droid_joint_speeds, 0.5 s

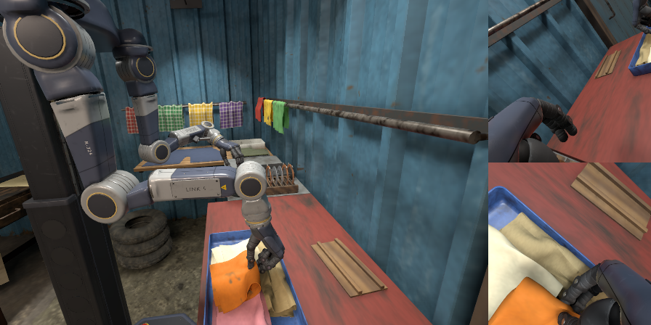R joints -12 10 20 82 0 -83 -11, 410 -212 877, -48 0 -88, 88 7 -48, 0, tips 17 44 122, 23 57 125, 6 54 124, -10 43 56, -22 42 51. L joints 50 7 1 86 59 -96 -90, 403 316 972, 27 -26 -93, -66 65 -37, 45, tips 15 -17 124, 24 -77 125, 7 -77 125, -10 -40 66, -21 -39 60. Torso joints 766. Base. Camera 359 -689 1290, 8 95 -29, 99 -10 -5

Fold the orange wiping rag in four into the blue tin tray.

[0.01, 0.08, 0.00, -0.11, -0.05, 0.00, 0.01, 1.00, 0.000, 0.000, 0.000, 0.000, 0.000, 0.000, 0.000, 0.000, 0.000, 0.000, 0.000, 0.000, 0.000, 0.000, 0.000, 0.00, 0.00, 0.00, 0.00, 0.00, 0.00, 0.00, 0.53, 0.000, 0.000, 0.000, 0.000, 0.000, 0.000, 0.000, 0.000, 0.000, 0.000, 0.000, 0.000, 0.000, 0.000, 0.000, 0.000, 0.000, 0.000, 0.000]
